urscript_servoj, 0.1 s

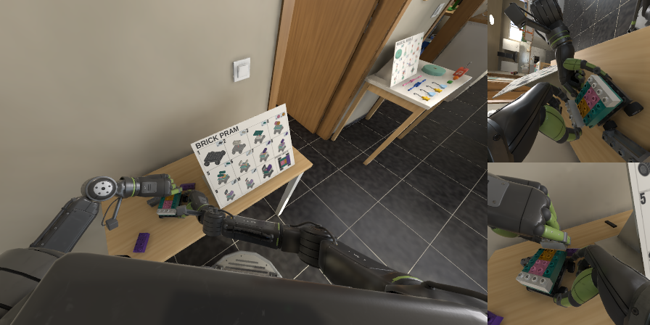R joints 29 -4 -86 80 -14 -43 113, 316 280 792, -9 72 -68, 99 12 0, 51, tips 17 3 124, 16 94 126, 7 44 67, -10 41 59, -21 40 54. L joints -26 45 17 118 81 -60 -94, 353 324 856, 53 6 -85, -11 99 0, 39, tips 16 -11 125, 15 -84 126, 6 -45 63, -10 -42 56, -22 -41 51. Torso joints 465. Base. Camera 93 10 1424, 59 6 -81, 11 -99 0
servoj([0.4994, -0.0775, -1.5062, 1.4019, -0.2400, -0.7534, 1.9775]) # right
rq_move(121) # right
set_thumb([0.017, 0.003, 0.124]) # right
set_index([0.016, 0.094, 0.126]) # right
set_middle([0.007, 0.044, 0.067]) # right
set_ring([-0.010, 0.041, 0.059]) # right
set_little([-0.021, 0.040, 0.054]) # right
servoj([-0.4581, 0.7907, 0.2938, 2.0645, 1.4078, -1.0420, -1.6334]) # left
rq_move(153) # left
set_thumb([0.016, -0.011, 0.125]) # left
set_index([0.015, -0.084, 0.126]) # left
set_middle([0.006, -0.045, 0.063]) # left
set_ring([-0.010, -0.042, 0.056]) # left
set_little([-0.022, -0.041, 0.051]) # left
set_torso([0.465])
set_base([0.000, 0.000, 0.0000])

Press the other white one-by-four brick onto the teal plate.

servoj([0.4988, -0.0796, -1.5103, 1.3879, -0.2370, -0.7481, 1.9754]) # right
rq_move(161) # right
set_thumb([0.012, 0.009, 0.125]) # right
set_index([0.016, 0.086, 0.127]) # right
set_middle([0.007, 0.043, 0.066]) # right
servoj([-0.4768, 0.7754, 0.2916, 2.0553, 1.4049, -1.0282, -1.6609]) # left
rq_move(194) # left
set_thumb([0.017, -0.029, 0.123]) # left
set_index([0.017, -0.066, 0.124]) # left
set_ring([-0.011, -0.042, 0.056]) # left
set_little([-0.021, -0.042, 0.051]) # left
set_base([0.000, 0.000, 0.0002])
